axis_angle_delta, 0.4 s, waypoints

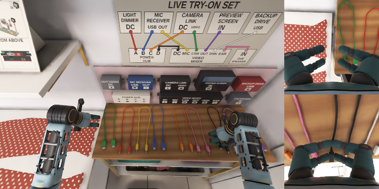R 372 -401 16, -2 0 -100, -14 -99 0, 0, tips 19 -5 109, 19 7 109, -19 11 108, -19 -12 108. L 436 270 107, 37 0 -93, 0 -100 0, 28, tips 19 22 109, 19 -22 109, -19 -22 109, -19 22 109. Base. Head 0 49. Camera 131 0 671, 66 0 -75, 0 -100 0

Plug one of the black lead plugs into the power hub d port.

right position: 0.6 1.6 0.7; rotation: 0.01 0.03 1.00 5.0; thumb: 0.0 1.0 -0.8; index: 0.0 -1.5 -1.3; middle: 0.0 -1.4 -1.2; ring: 0.0 1.4 -1.2
left position: 0.0 0.0 0.0; gripper: 2.8; thumb: 0.0 0.1 0.1; index: 0.0 0.0 0.0; middle: 0.0 0.0 0.0; ring: 0.0 0.0 0.0
base: 0.0 0.0 0.0
